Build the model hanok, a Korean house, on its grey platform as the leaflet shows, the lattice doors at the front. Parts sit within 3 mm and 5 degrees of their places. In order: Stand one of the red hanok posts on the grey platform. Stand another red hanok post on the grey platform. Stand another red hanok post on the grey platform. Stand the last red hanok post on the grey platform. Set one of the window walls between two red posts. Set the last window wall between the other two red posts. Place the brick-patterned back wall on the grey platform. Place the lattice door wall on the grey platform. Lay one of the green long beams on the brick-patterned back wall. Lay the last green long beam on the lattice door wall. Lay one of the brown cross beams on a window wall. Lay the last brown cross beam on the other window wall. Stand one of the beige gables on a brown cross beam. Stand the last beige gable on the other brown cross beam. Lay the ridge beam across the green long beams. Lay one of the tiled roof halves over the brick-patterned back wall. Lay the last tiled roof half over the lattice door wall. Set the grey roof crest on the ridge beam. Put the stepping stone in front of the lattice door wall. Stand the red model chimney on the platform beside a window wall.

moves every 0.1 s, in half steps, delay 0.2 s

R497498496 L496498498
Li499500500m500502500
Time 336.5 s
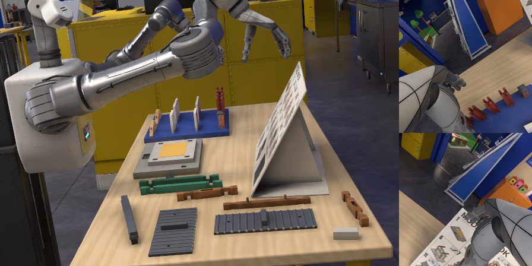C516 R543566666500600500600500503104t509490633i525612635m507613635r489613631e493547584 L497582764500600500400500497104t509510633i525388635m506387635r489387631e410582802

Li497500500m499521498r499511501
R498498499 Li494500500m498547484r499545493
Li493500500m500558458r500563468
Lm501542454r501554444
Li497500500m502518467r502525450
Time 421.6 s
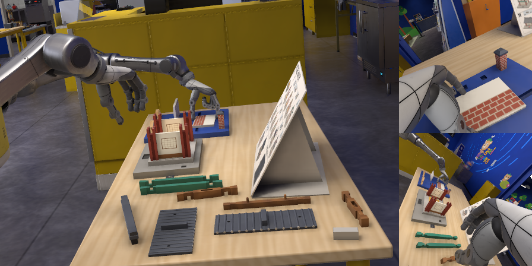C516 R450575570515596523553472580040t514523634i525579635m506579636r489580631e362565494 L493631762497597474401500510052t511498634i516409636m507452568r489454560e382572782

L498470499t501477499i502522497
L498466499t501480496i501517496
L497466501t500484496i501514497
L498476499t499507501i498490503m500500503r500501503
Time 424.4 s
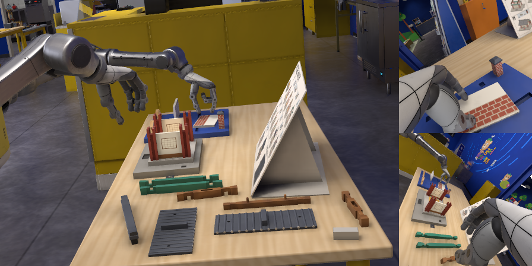C516 R450575570515596523553472580040t514523634i525579635m506579636r489580631e362565493 L493624759498599483401500513021t514476634i516423635m507453580r489456571e382568783

L497504480513504498500
L497504480514504498500
L498504483513504498500
L498506486510504498500
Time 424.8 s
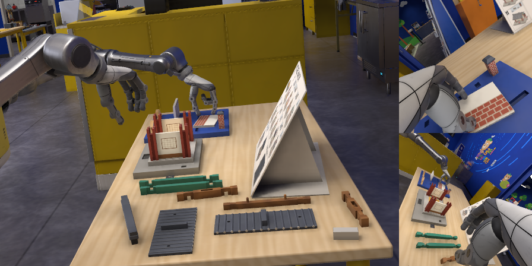C516 R450575570515596523553472580040t514523634i525579635m506579636r489580631e362565493 L493625755499600492401501516024t514477634i516421635m507453580r489456571e382568782

L498510487507504499500
L497512492504502500500
L497514496
L498514499
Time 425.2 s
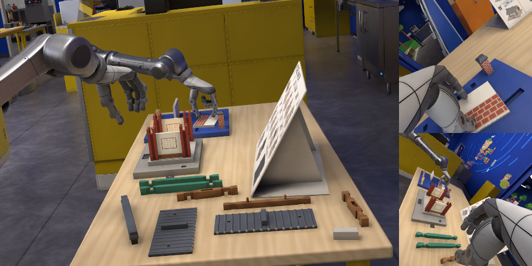C516 R450575570515596523553472580040t514523634i525579635m506579636r489580631e362565493 L493627752500600499402500519024t514477634i516421635m507453580r489456571e383568782

L498510504
L499506511
L498506521500496500500
L498506538502494501500
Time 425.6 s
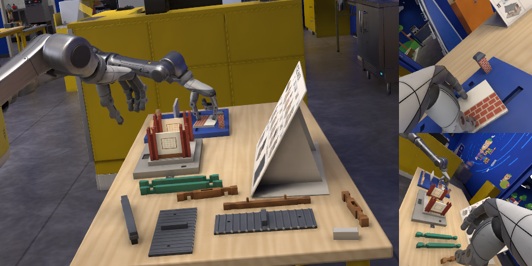C516 R450575570515596523553472580040t514523634i525579635m506579636r489580631e362565493 L493629752500600500402500519024t514477634i517422635m507453580r489456571e384569782

L501506550502494501500
L500506556500494500500t500501501e499500502
Re506504501 L501506559500492500500e498496499
L501506559500492500500
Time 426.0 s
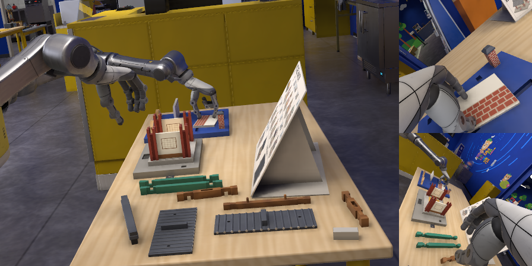C516 R450575570515596523553472580040t514523634i525579635m506579636r489580631e362565493 L494629760501600500401501516023t514477634i517422635m507453580r489456571e383569782

L502506557502492501500
L501506559502492501500
L501506559500494500500
L499506558500494500500
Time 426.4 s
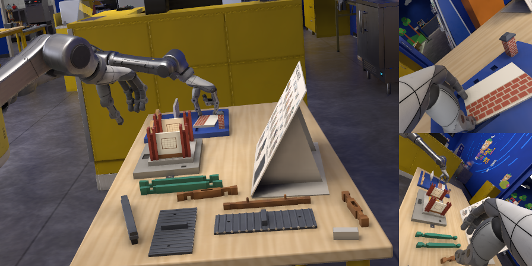C516 R450575570515596523553472580040t514523634i525579635m506579636r489580631e362565494 L495629771500600500401500510023t514477635i517422635m507453580r489456571e382569783

L501498555500492500500
L501494555500492500500
L502496553501492498500
L501498550503494499500
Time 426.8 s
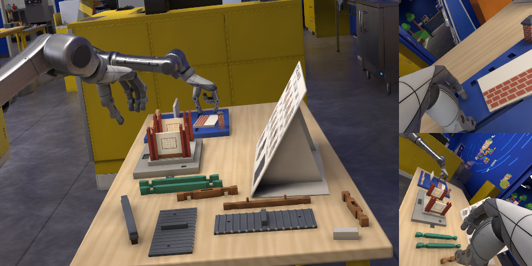C516 R450575570515596523553472580040t514523634i525579635m506579636r489580631e362565494 L495630784500600499400500505024t514477635i517422635m507453580r489456571e382570783

L499498545502494501500
L500498534
L501498521
L498498508501498498500
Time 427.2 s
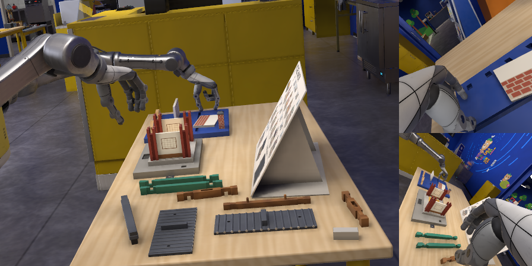C516 R450575570515596523553472580040t514523634i525579635m506579636r489580631e362565493 L496630794500600500400500501024t514477635i517422635m507453580r489456571e384571782

hold
hold
hold
L498484495
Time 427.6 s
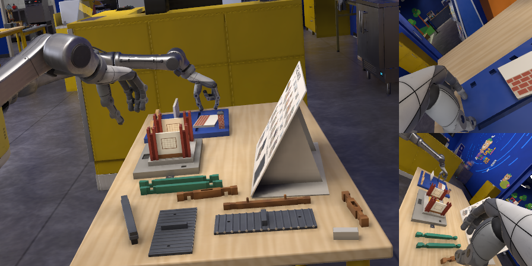C516 R450575570515596523553472580040t514523634i525579635m506579636r489580631e362565493 L496630796500600500400500500024t514477635i517422635m507453580r489456571e384571781

L498474486500502500500
L495478454500506500500e499482502
L493490422500510500500
L494494404500512500500
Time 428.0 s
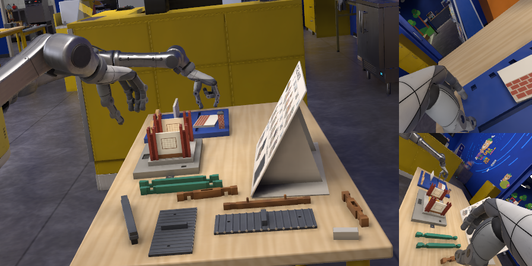C516 R450575570515596523553472580040t514523634i525579635m506579636r489580631e362565493 L496627793500600500400500501024t514477635i516422635m507453580r489456571e384570781

L492496399500514500500
L490498398500514500500
L491498401497512501500
L493498406497512501500e514500491
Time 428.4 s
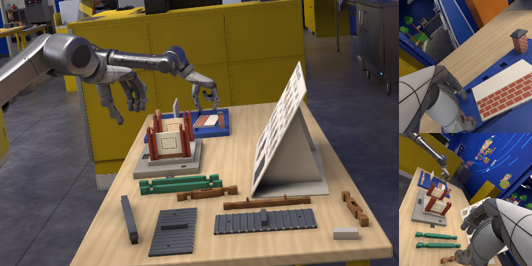C516 R450575570515596523553472580040t514523634i525579635m506579636r489580631e362566494 L495627773500600501400500510024t514477635i516422635m507453580r489456571e382568783

L494500416498512499500e514500491
L496510444e514502491
L496518473499504502500e511508492
L497520492
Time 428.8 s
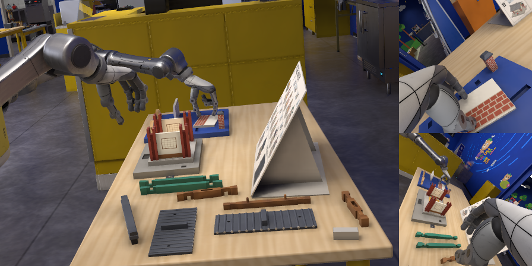C516 R450575570515596523553472580040t514523634i525579635m506579636r489580631e362565493 L494627754501600500402501518024t514477635i516422635m507453580r489456571e383567782

L498514499
Lt500499499
L497512501
hold
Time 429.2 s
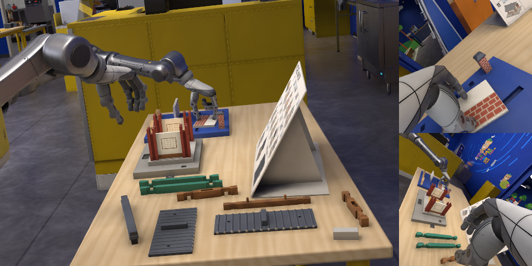C516 R450575570515596523553472580040t514523634i525579635m506579636r489580631e362566494 L493629752500600500402500519024t514477635i516421635m507453580r489456571e384568781

hold
L497496501i500501500
L495482497t501495500i500504500
L491476477497498501500t501492500
L483476455496496500500t501496500i500504500
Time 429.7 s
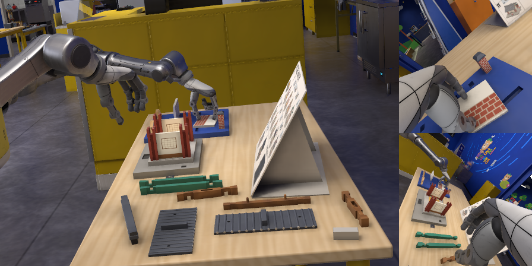C516 R450575570515596523553472580040t514523634i525579635m506579636r489580631e362566494 L493629752500600500402500519024t514477634i516422635m507453580r489456571e384568781

L480486440494496499500t501497500i500504500
L480494435493494501500t501498500i500504500
L482504439492494503500i500504500
L486508450t500500501i500501500
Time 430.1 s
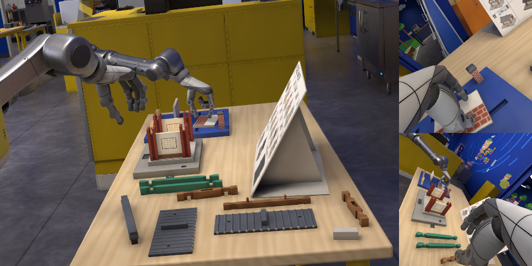C516 R450575570515596523553472580040t514523634i525579635m506579636r489580631e362566494 L490625742500600497401501516015t515471634i517427635m507453580r489456571e383567782

L489516469t500495499i500506499m500500499r500500499
L494520490498500499500t500501500i500501500m500500501r500501500
L498520499t500498500i500501500m500500501
L499518502t500491498i501508498m500500498r500500499
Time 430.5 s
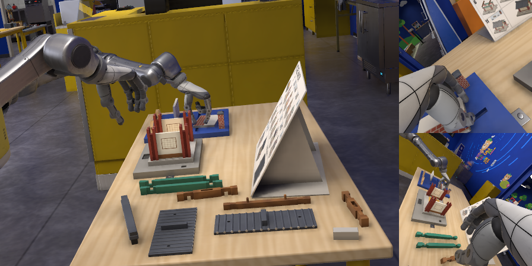C516 R450575570515596523553472580040t514523634i525579635m506579636r489580631e362566494 L488628733499600494401500514010t515468634i517431635m507453580r489456571e384569781

L500510509t500501500i499500500m500500499r500499500
L501502519500498500500t500498500i500502500
L507498531500494500500t499505501i499495501m500500501r500500501
L511498540500490500500m500500501e500494500
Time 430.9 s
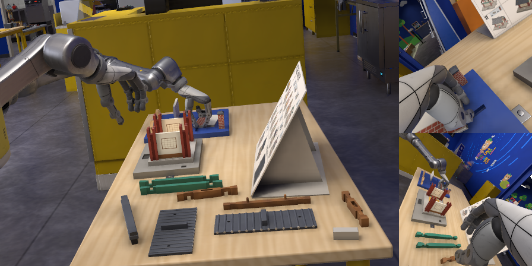C516 R450575570515596523553472580040t514523634i525579635m506579636r489580631e362566494 L488631734499600493401500514006t516465633i517434634m507453579r489456571e384571781

L513498545500490500500
L512498547500488500500
L512500547500488500500
L512498547501488498500
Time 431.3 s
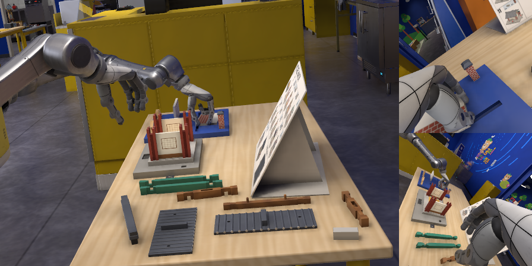C516 R450575570515596523553472580040t514523634i525579635m506579636r489580631e362565493 L491631743499600493400500507010t515469634i517431635m507453580r489456571e384570782

L510498546501488498500
L507498547500490500500i500499501
L504498547500492500500
L502498548500494500500
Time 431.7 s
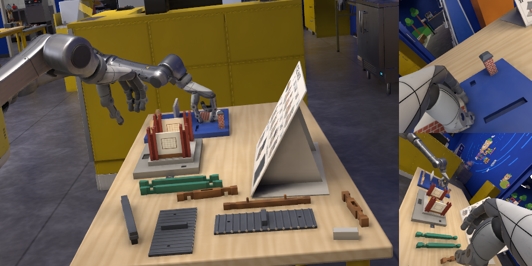C516 R450575570515596523553472580040t514523634i525579635m506579636r489580631e362565493 L494631752500600493400500499010t515469634i517431635m507453580r489456571e383570782

L500498547
L498500546
L497500548i499500499
L497498548
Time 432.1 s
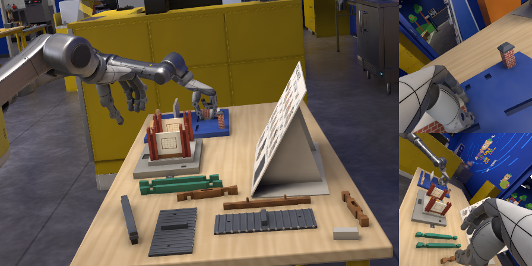C516 R450575570515596523553472580040t514523634i525579635m506579636r489580631e362565493 L494631763500600492400500495011t515469634i517430636m507453580r489456571e382570783

L498498546e498494499
L497498544
L497498537
L498498526
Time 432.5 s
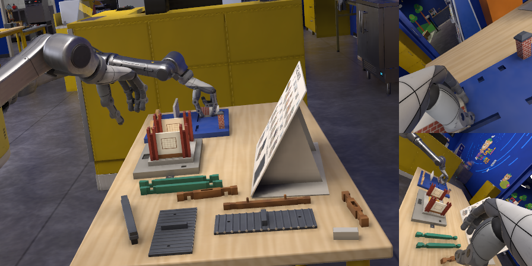C516 R450575570515596523553472580040t514523634i525579635m506579636r489580631e362566494 L494631773500600492400500496010t515469634i516431635m507453580r489456571e381570783

L498498512
hold
hold
L497488496t499504500i500495500
